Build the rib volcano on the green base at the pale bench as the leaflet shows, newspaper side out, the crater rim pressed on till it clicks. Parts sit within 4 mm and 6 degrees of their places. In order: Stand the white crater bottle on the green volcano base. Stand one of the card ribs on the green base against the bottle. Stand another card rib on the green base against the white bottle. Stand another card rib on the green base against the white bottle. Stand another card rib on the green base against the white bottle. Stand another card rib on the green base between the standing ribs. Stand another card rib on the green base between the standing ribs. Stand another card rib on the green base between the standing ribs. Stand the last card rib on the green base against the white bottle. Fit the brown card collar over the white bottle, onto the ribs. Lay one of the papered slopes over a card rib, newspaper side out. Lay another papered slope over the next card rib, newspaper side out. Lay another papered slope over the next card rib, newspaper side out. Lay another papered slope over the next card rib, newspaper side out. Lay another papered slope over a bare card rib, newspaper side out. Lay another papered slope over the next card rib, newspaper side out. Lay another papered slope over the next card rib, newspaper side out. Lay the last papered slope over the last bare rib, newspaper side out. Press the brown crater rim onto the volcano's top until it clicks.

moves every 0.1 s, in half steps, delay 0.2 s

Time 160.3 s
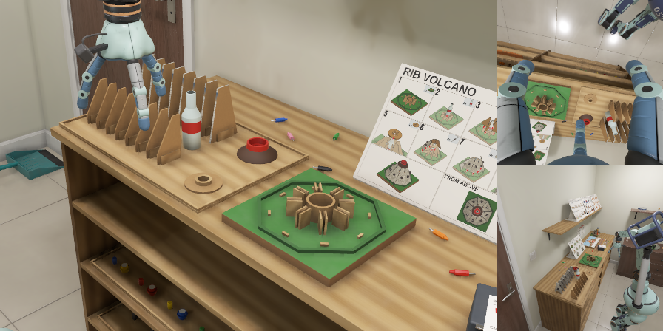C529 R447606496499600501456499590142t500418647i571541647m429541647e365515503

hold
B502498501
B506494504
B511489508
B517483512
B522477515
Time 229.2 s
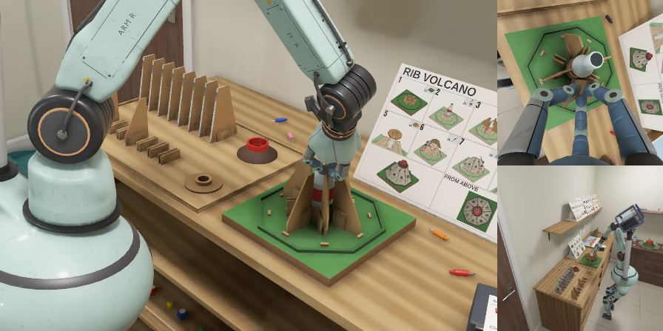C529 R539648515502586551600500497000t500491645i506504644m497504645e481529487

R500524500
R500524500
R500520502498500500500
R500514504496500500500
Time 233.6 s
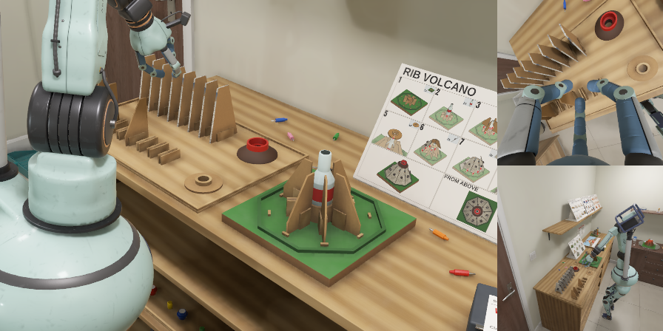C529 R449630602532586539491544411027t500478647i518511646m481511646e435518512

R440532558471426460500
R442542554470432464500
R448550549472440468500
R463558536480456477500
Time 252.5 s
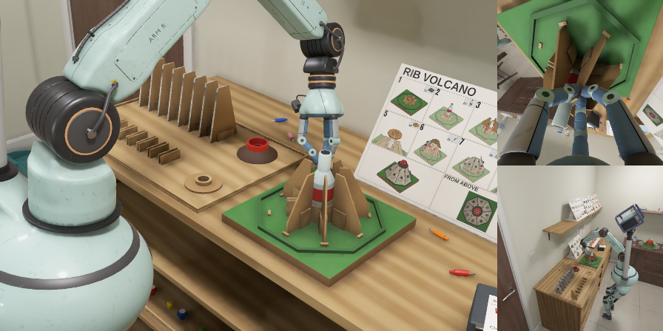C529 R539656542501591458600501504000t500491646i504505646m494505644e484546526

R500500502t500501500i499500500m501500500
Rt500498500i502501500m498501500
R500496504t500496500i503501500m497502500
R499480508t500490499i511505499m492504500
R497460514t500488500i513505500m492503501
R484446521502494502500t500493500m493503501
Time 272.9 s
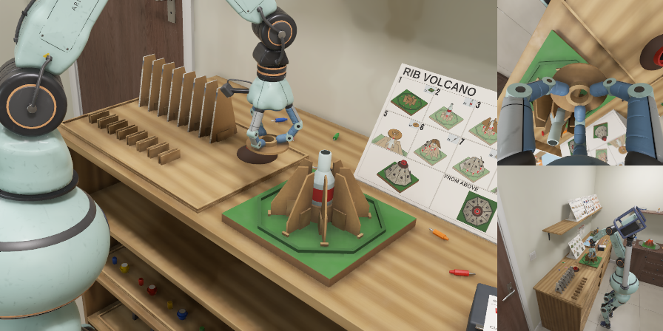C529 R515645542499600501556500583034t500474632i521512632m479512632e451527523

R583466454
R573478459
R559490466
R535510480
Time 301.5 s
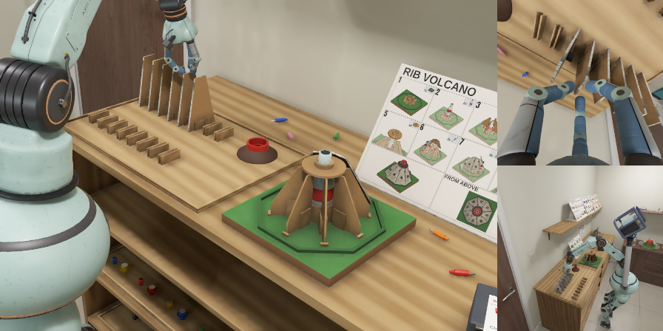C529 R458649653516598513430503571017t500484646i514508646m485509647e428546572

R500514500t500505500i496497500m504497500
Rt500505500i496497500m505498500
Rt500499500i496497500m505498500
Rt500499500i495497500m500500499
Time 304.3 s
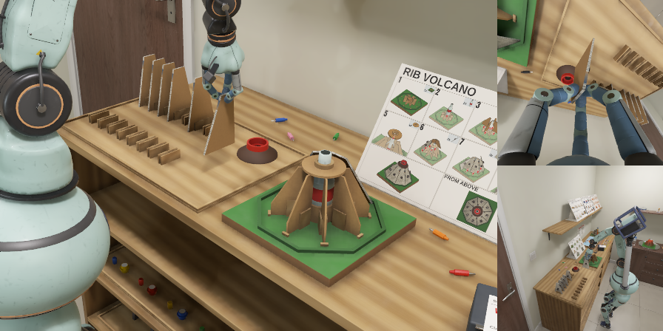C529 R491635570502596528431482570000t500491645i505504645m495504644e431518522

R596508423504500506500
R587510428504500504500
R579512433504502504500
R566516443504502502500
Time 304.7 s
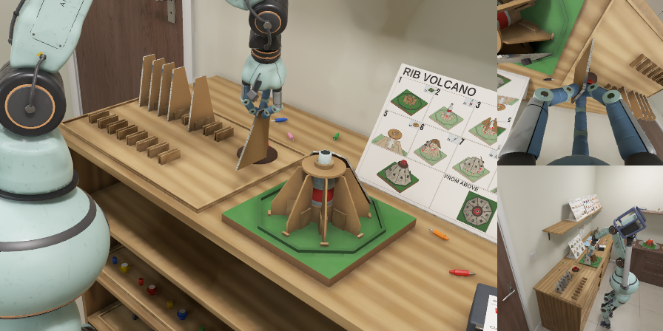C529 R511636554498595532432475569000t500491645i505504645m495504644e445523520

R553520456502500502500
R532526474
R513530491
R502520500
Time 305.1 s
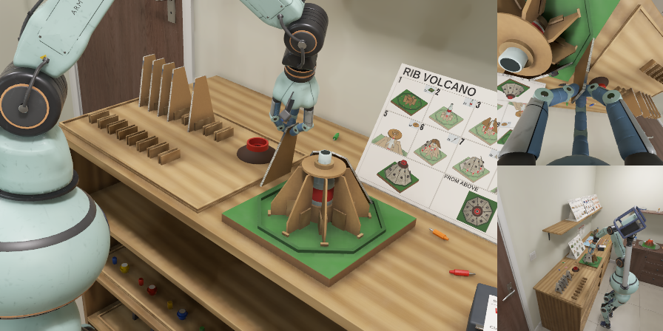C529 R522640544495594534433472568000t500491645i505504645m495504644e454528517

hold
R498500500
hold
hold
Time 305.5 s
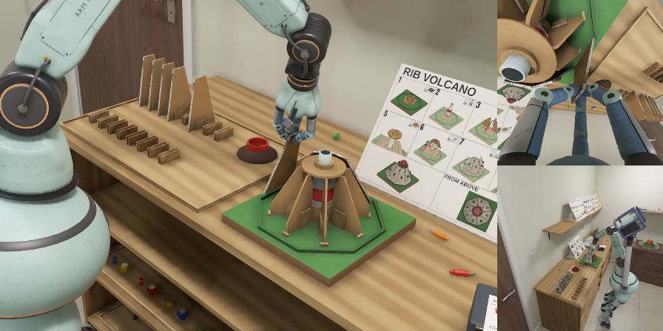C529 R523643544496594533432473569000t500491645i505504645m495504644e457530517

hold
R500510498506504500500
R498520496510506503500
R500522496508504503500
R502520498
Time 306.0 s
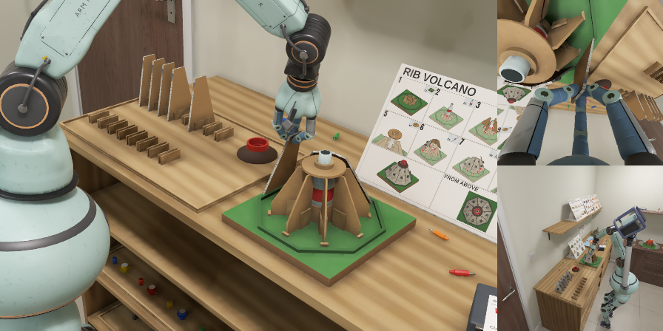C529 R523645543496593536434470569000t500491645i505504645m495504644e459531516

R502516500
R502512502
hold
R500502500
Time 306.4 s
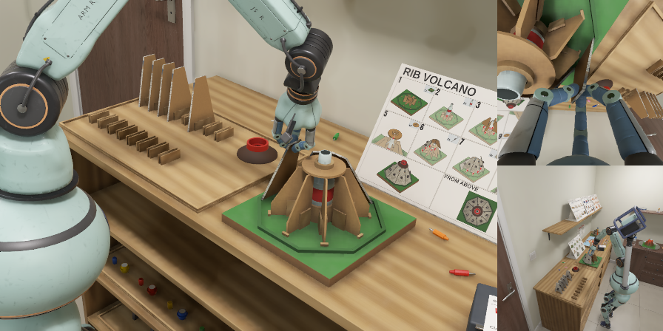C529 R523649543496592538435468569000t500491645i505504645m495504644e461533516

Rm537477458
hold
R498502500t500527481i469481469m530481471
Rt500510495i488493492m512493492
R498502502t500499500i501500500m499500500
Rt500497500i503501500m498501500
R498502502t500496500i504502500m497502500
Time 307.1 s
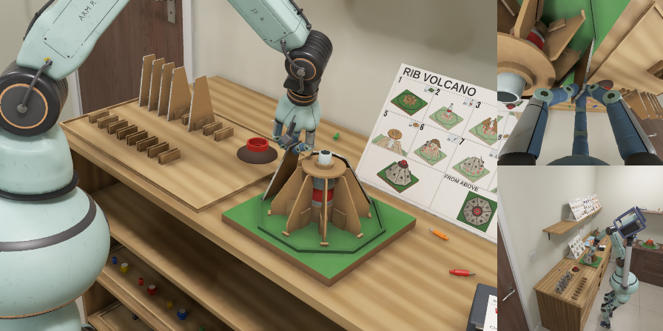C529 R523649543496592538435469569001t500489646i505505646m494505645e461533516

R502498498496500496500t500489500i510505500m491505501
R509494493491500489500t500488500i510505500m490505501
R509494491485500485500t500494500
R509496493479500481500t500500501i505502501m495502501
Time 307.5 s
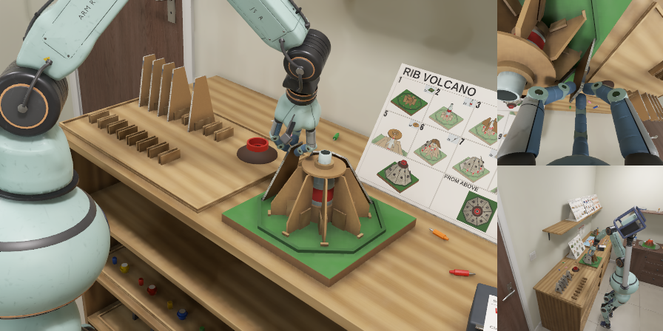C529 R524649543499594535434473570020t500479646i514509646m487509645e460532517

R508500495479500479500
R506500494479500481500
R506500494483500483500
R506496494487500485500
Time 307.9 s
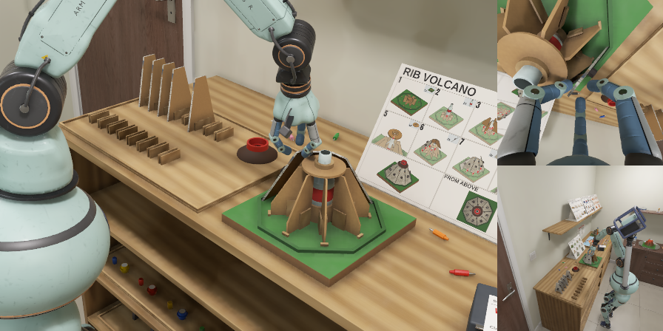C529 R526649540513597521431494572026t500478647i518511647m482511646e454529519

R502480496492500493500
R500462502
R488454521496500502500
R475460546496500504500
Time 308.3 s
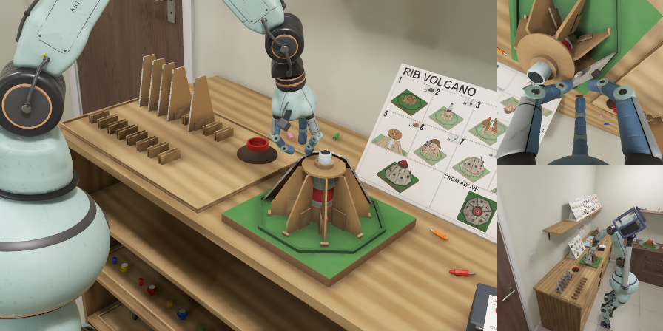C529 R527644540519597515431502572026t500479647i518511647m482511646e450526520

R459470573494500506500
R447482593491500507500
R443490602491500509500
R440492608493500512500
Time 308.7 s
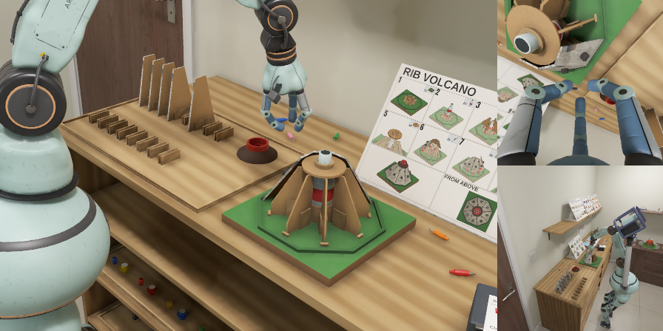C529 R518637554515598510431504572026t500479647i518511647m482511646e443523524

R438494610493500512500
R440496610491500509500
R440498610491500509500
R438500610493500512500
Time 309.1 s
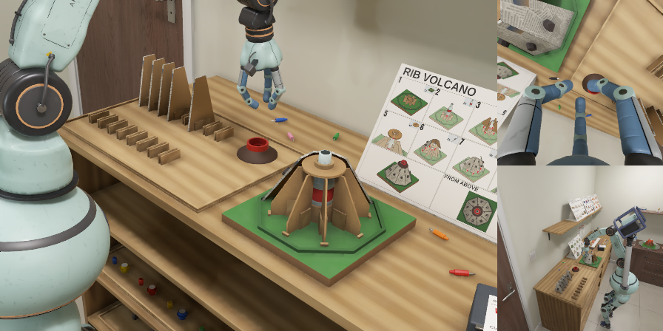C529 R505636578508600502431504572026t500479647i518511647m482511646e441525534

R438502608493498512500
R438502608491498509500
R438502610491500509500
R438504610493500512500
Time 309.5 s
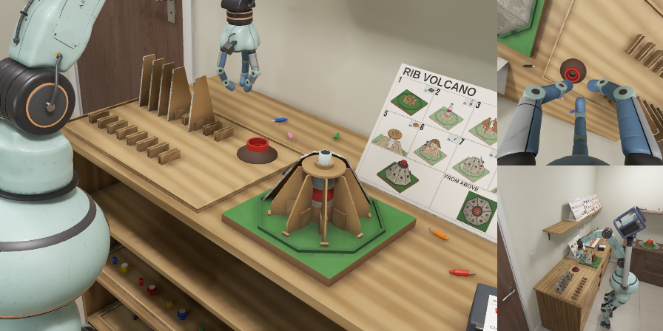C529 R491636602501600495430504571026t500479647i518511647m482511646e441532547

R438506608493500512500
R440506608493500512500
R443508600493500510500
R448512591493500508500
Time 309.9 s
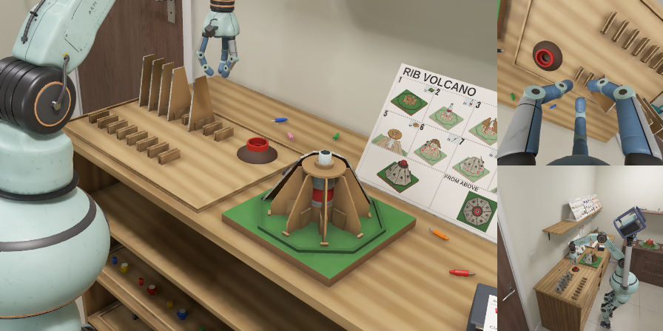C529 R478637626493599488430503571026t500479647i518511647m482511646e441544563

R457516575495500508500
R468522558498500506500
R484530533
R495534512500500502500
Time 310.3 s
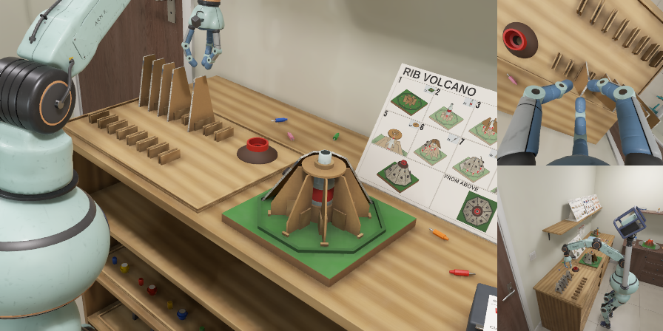C529 R468640643488598484429503571026t500479647i518511647m482511646e439559577

R500522500
hold
hold
hold
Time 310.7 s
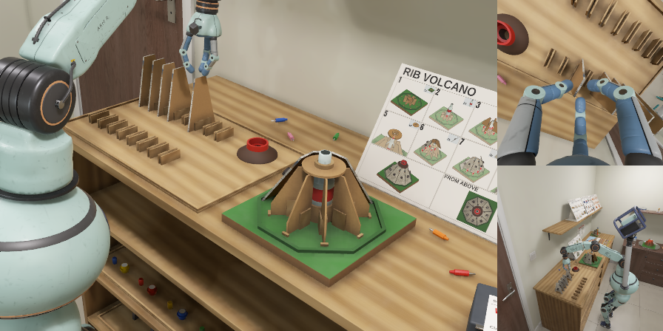C529 R467645645487598483429503571026t500479647i518511647m482511646e440563578

hold
R500512504t500506500i496497500m504497500
R500526506
R500530506t500506500i495497500
R500526502t500506500i495498500m504497500
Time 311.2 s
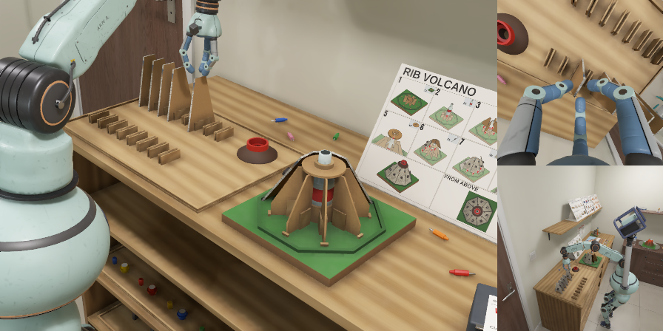C529 R467646645487598484429503571022t500482647i517509647m484510647e440564579

R500518500t500506500i495498500m504498500
R500512500t500506499i495497499m504498500
R500508500i495497500m504498500
Rt500500499i495497500m499500500
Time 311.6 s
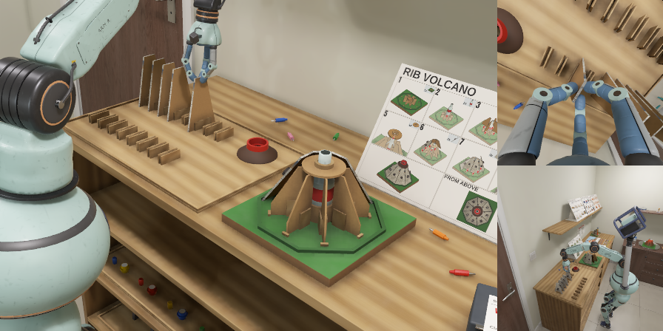C529 R467651646487598484429503571009t500489647i511507647m488507647e440566580

Ri495496500m499500500
R500500500t500501500m501499500
R500486500t500516492i482488486m519489488
R500472498t500529481i468480468m533480471
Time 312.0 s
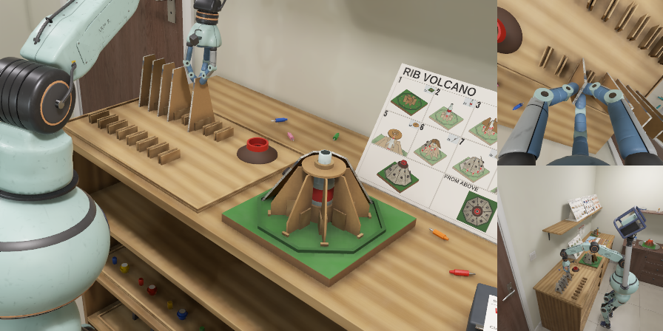C529 R467652646487598484429503571007t500488647i507506648m489507647e440566580

R505458492502498502500t500537469i462476452m538477457
R509450481502496502500t500536471i463476455
R521458451500492504500t500535472
R533472424500486506500
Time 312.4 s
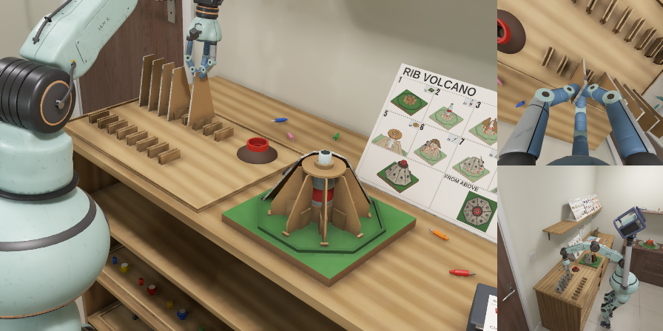C529 R468645644486598484429501570000t500492646i504505645m494505644e440561577

R543482403502480506500
R548484393502478506500
R548488389499478508500
R550492387499478508500
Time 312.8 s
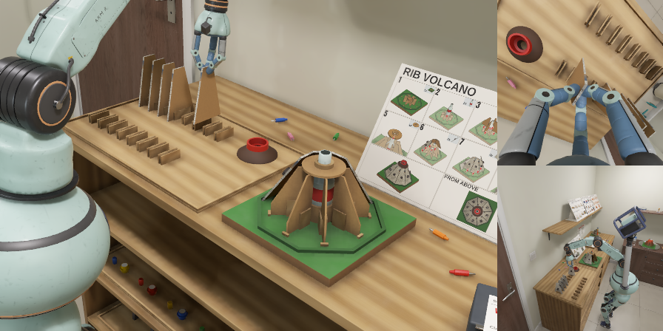C529 R475639627484597484421497561000t500492646i504505645m494505644e443547565

R550494387501478508500
R550494387501478508500
R550494387501478508500
R550496387501478508500
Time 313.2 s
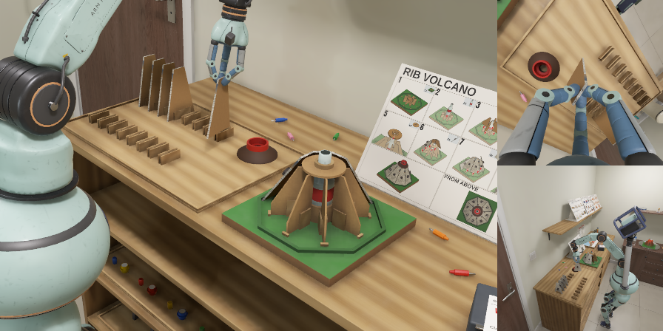C529 R486637602481597483412491547000t500492646i504505645m494505644e447538551

R550496387502478506500
R550498387502478506500
R550498385501478508500
R550498387501478508500
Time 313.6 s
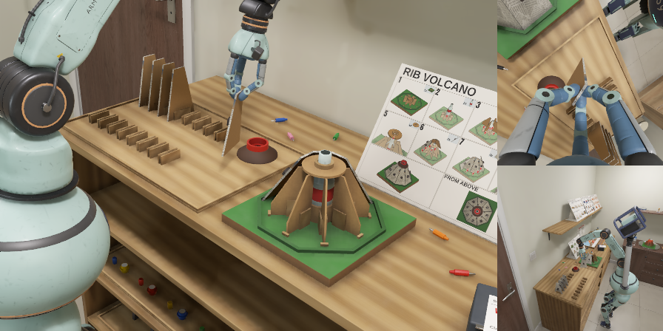C529 R496636576478596483406485532000t500492646i504505645m494505644e450533540

R550502389501478508500
R550502391501480508500
R545504397502480506500
R541506407502482506500
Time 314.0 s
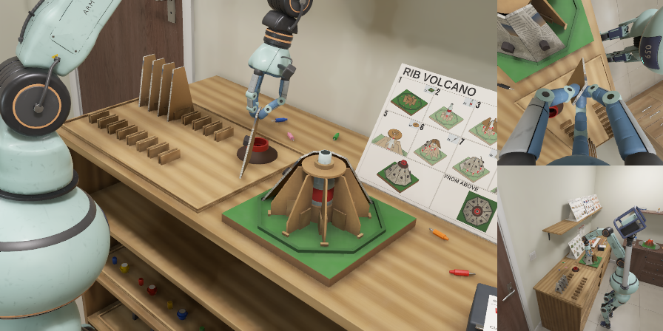C529 R507636551475595482404477515000t500492646i504505645m494505644e455533531

R534512420502484506500
R528516438500488504500
R517524463
R507530486500496500500
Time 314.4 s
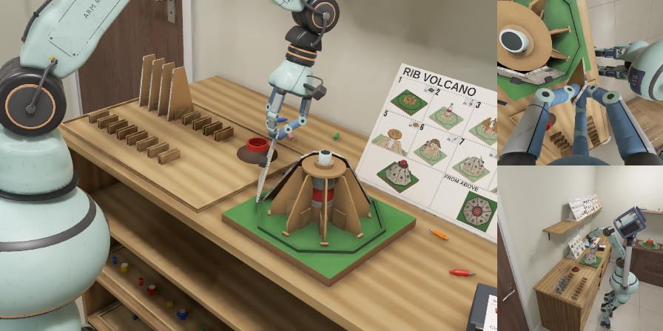C529 R515638532472594481404472503000t500492646i504505645m494505644e461535525

R502520498
R500506500
hold
hold
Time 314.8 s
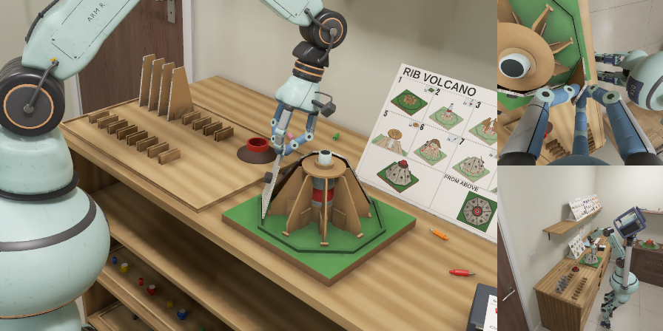C529 R517643529472594480404472500000t500492646i504505645m494505644e463536525

hold
R502510500
R504520498502498502500
R504522498
R502520500502500502500
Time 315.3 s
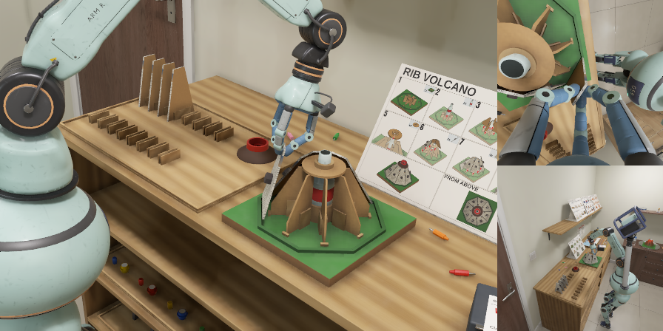C529 R517644528472594480404472500000t500492646i504505645m494505644e464538525

R500518502
R500514502
hold
Rm536477459
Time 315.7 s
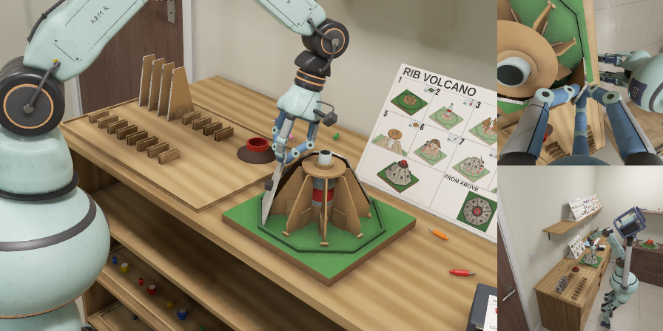C529 R517648529471594481404471499000t500492645i503505645m494505644e466539525

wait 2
R498502498
R500496500500498500500
R500492500
R500488500502500498500
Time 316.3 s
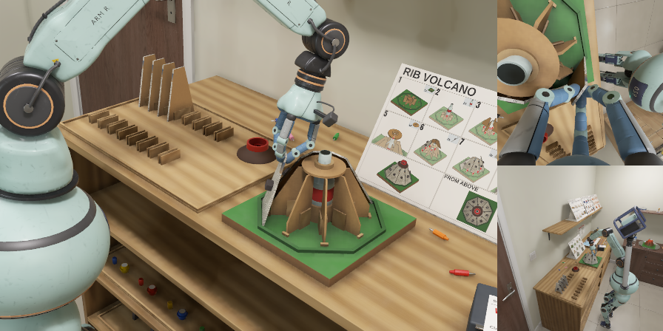C529 R518648529471594481404470499000t500492645i503505645m494505644e466539525

R500492496506500498500
R501496492510498499500
hold
hold
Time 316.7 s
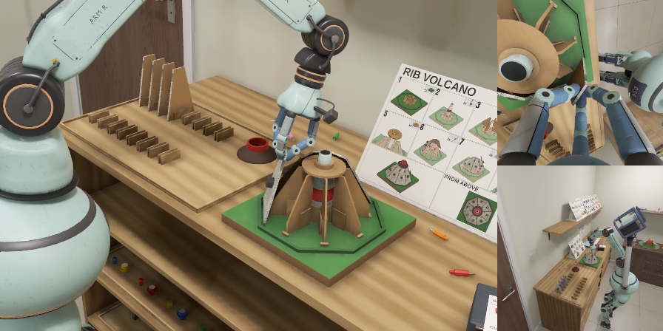C529 R518646529472595484404471497000t500492645i504505645m494505644e464537524

hold
hold
hold
R498502502498500502500
R498504504496502504500
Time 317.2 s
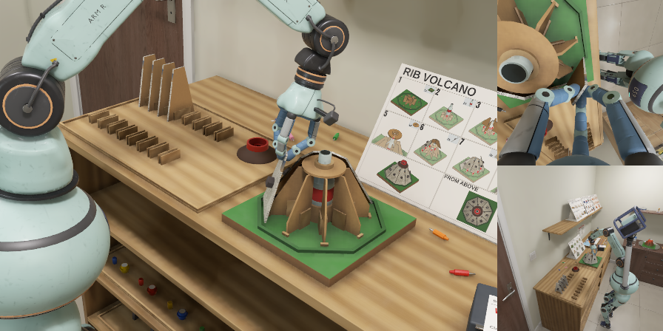C529 R518646528473595485404472496000t500492645i504505645m494505644e464537523

R500508504498502504500
R500510500
R500510500
R500510500
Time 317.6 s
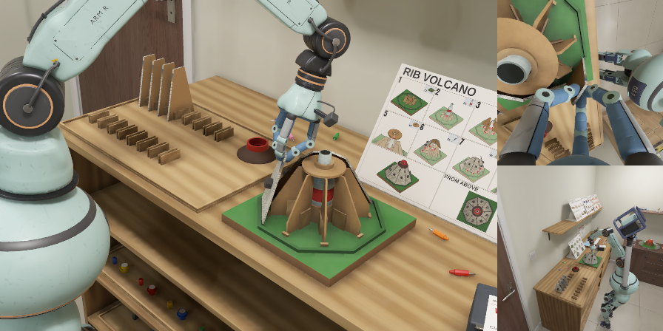C529 R517647529470594484405469497000t500492645i504505645m494505644e466539524

R498512502
R498514502
hold
hold
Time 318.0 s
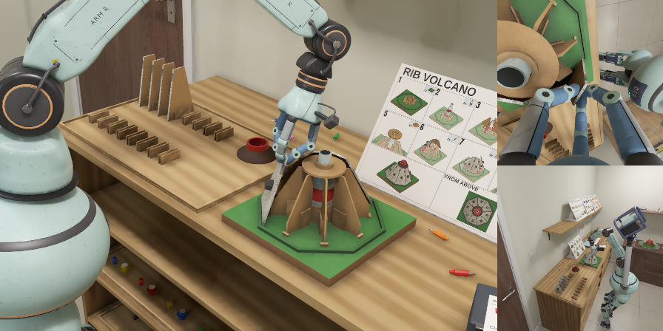C529 R518648528471594484405470497000t500492645i504505645m495505644e466539524

hold
R498504502
R500496500
R500490500
R500486498
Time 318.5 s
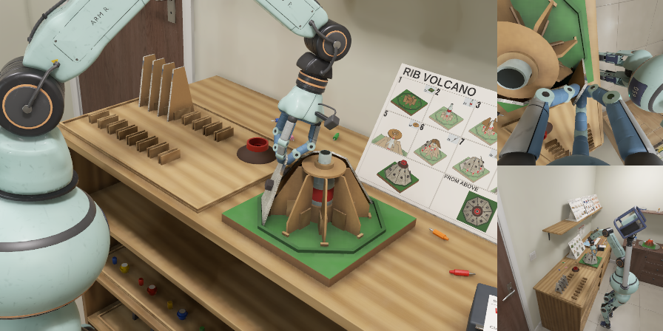C529 R518648528470594484405470497000t500492645i504505645m494505644e466539524

R500488500496500498500
R500492502494500498500
R502496500
R504498498
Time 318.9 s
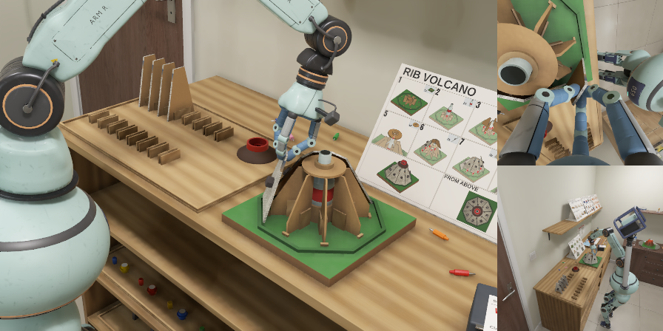C529 R518645528471594482405470498000t500492645i504505645m494505644e465538524

hold
hold
hold
hold
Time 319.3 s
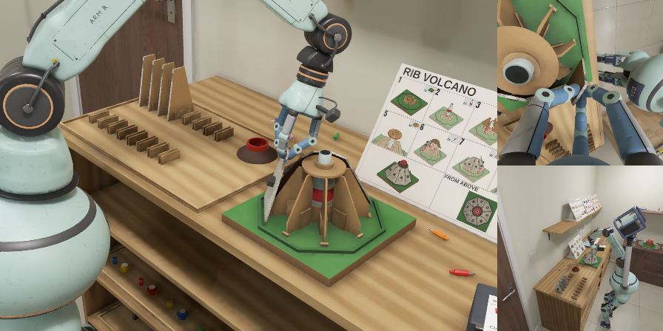C529 R518645528471594481404470498000t500492645i504505645m494505644e465538524

hold
R498502498
R496506498
R496510500
R500512500
R502512500
